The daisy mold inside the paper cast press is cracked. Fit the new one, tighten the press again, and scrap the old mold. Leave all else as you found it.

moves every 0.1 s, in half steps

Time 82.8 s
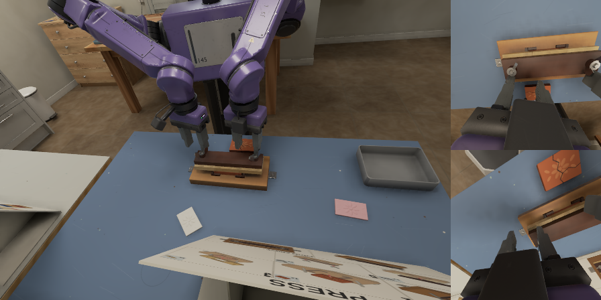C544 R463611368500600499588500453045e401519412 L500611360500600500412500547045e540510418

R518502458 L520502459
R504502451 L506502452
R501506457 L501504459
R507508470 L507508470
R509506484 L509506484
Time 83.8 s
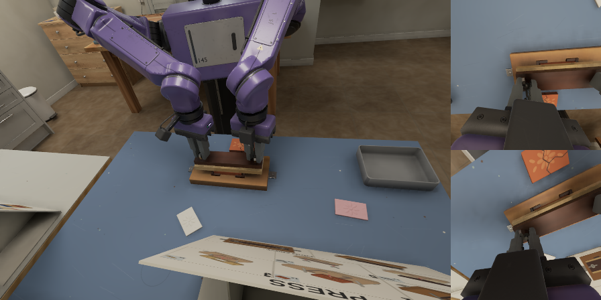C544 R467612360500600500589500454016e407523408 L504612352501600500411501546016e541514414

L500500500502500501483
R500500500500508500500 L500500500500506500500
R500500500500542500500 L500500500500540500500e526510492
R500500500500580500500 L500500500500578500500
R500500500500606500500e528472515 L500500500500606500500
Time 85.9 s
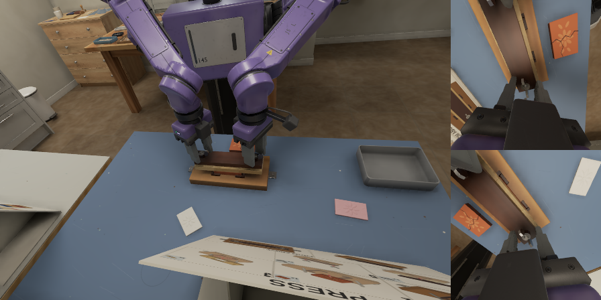C544 R467612360500600500435500424040e426510417 L503612352500600500565500576040e559527408

hold
R500496500 L500496500
R500482500 L499480502
R499466502 L499462506500498500534
R497444503500498500500 L495452522500490500500
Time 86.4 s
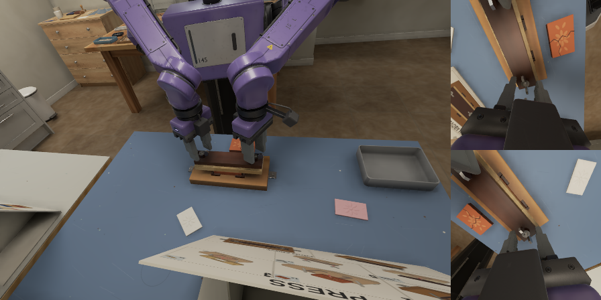C544 R467609360500600500434500425040e426509418 L503609352500600500566500576040e559526408

R490432507500494500500 L488454543500480500500e507464525
R474434515500486500500 L480468570500466500500e505454533
R454448526500476500500 L474484594500454500500e500448539
R431462537500464500500 L470496607501448498500e491444544
R417468544500454500500 L471506610501446498500
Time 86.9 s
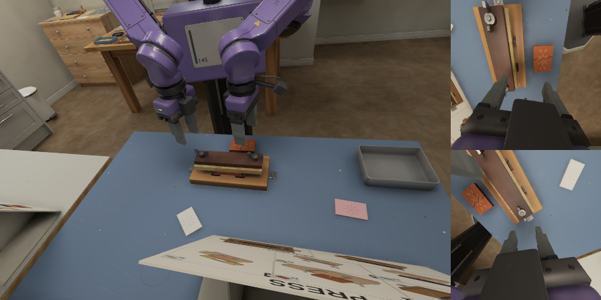C544 R458596364500600499448499415040e417503425 L498603370500600499540501592074e560515416

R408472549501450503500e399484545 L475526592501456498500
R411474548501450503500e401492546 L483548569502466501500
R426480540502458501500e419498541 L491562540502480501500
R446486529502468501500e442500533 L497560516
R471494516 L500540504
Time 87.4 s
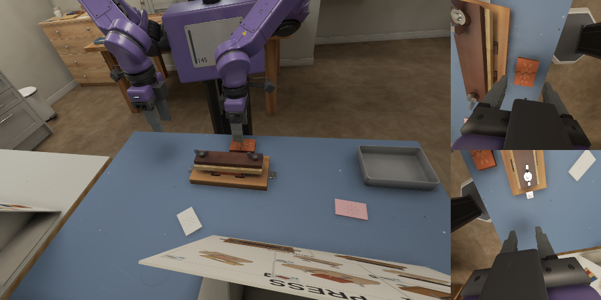C544 R441591373501600499477499403040e397501435 L495613381500600500521500598074e555511419

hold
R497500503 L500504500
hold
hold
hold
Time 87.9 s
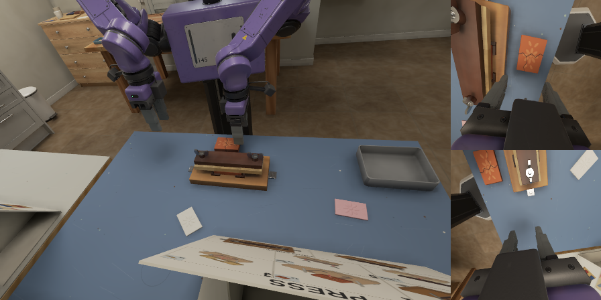C544 R440591374500600500478500402040e396501436 L495614381500600500521500598074e554512418

L497500501
R500500500500498500500 L485502504
L470502509
R500500500 L453504512500502500500
L443506514
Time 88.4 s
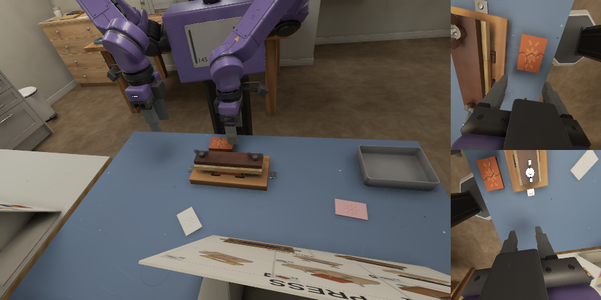C544 R440591374500600500479500402040e396501436 L490615383500600500522500598074e551512417

L451520513
L465534511500502500500
L482548505
L492556503
L497552501
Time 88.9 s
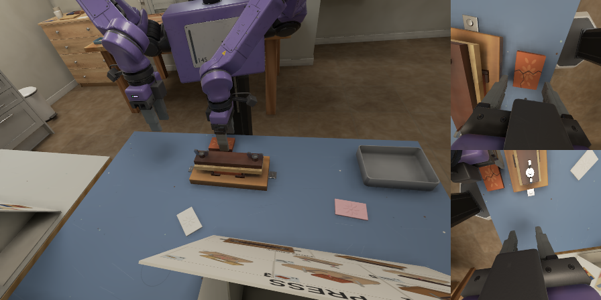C544 R440591373500600500479500402040e396501436 L483624385501600500523500597074e542515413

L500540500e492522483
L500522500
L500510500
L500502500
L500500500500500500460
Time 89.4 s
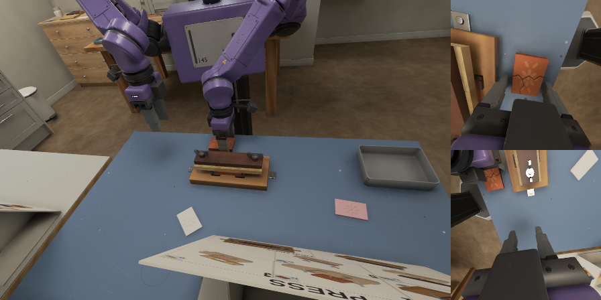C544 R440591373500600500479500402040e396501436 L483628384500600500523500597074e541518411

L500500500500500500460
L500500500500500500460
L500500500500500500490
L500500500500500500490
L500500500500500500490
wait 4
L500500500500500500511
hold
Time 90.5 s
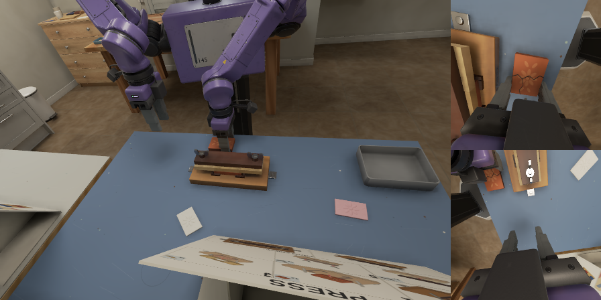C544 R440591374500600500479500402040e396501436 L483628384500600500523500597060e541518411

hold
hold
L495498502
L485500504
L477500507
L473500508
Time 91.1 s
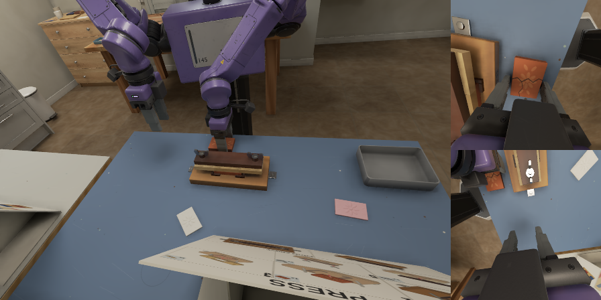C544 R441591373500600500479500402040e396501436 L481628385500600500523500597066e539518411

L478500506
L486500503
L495500502
hold
L499500502500500500460
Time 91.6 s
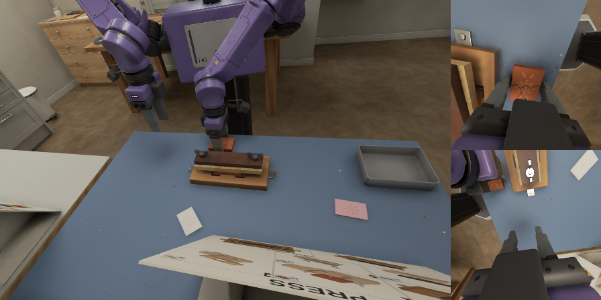C544 R440591373500600500479500402040e396501436 L478628386500600500523500597066e537519411

L500500500500500500460
L500500500500500500460
L500498500499500502490
L500498500500500500490
L500500500500500500490
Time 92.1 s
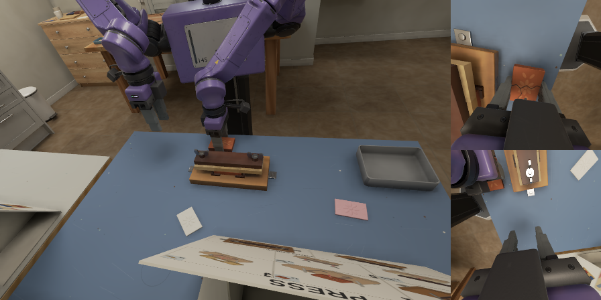C544 R440591373500600500479500402040e396501436 L478628386500600500523500597055e537518411

hold
L500500500
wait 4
L500480500
L503460499
L508434497
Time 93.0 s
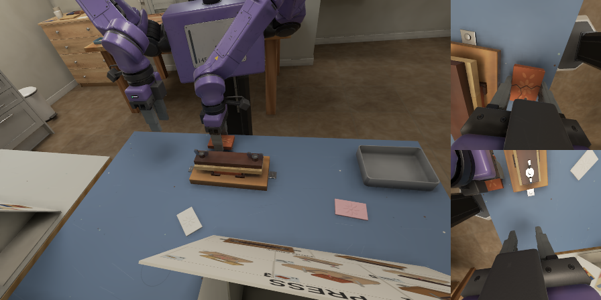C544 R440591373500600500479500402040e396501436 L479624386500600500523500597055e538517412

L518424493
L541432485
L565454476
L591476468e580496511
L605490461
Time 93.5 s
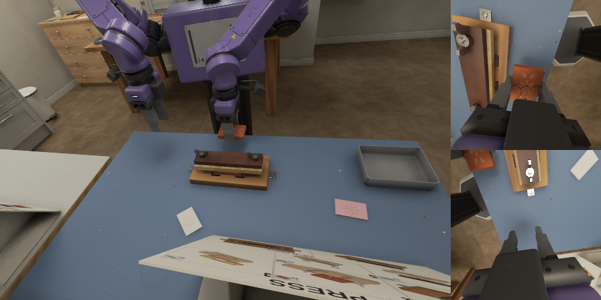C544 R440591374500600500479500402040e396501436 L489613382500600500523500597055e550512417

L617498457
L618500456
L620500456
L620500455e582520518
L620498455e578524521
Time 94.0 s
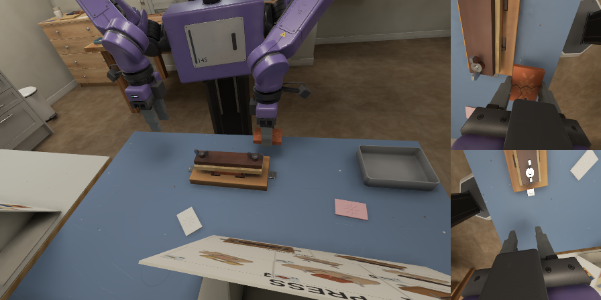C544 R440591373500600500479500402040e396501436 L517613371500600500523500597055e569515420

L620500455e574526521
L620500455
L620498455
L620498455
L620498455
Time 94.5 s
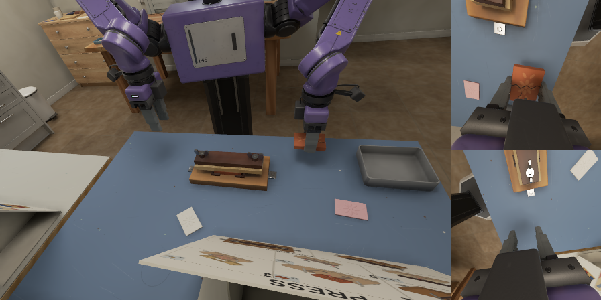C544 R440591373500600500479500402040e396501436 L544612362500600500523500597055e584521425

L620500455e546534516
L620500455
L619498454
L619498454
L616498455
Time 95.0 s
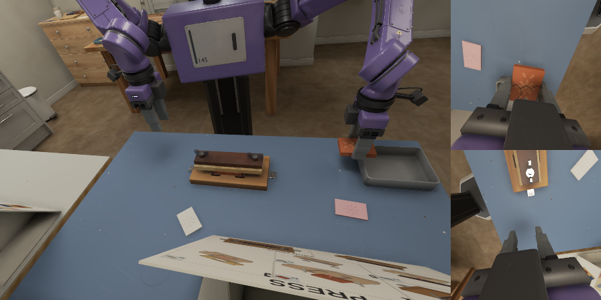C544 R441591373500600500479500402040e396501436 L571613352500600501523499597055e592528428

L612500459
L594500465
L573500473
L551506479
L533512484
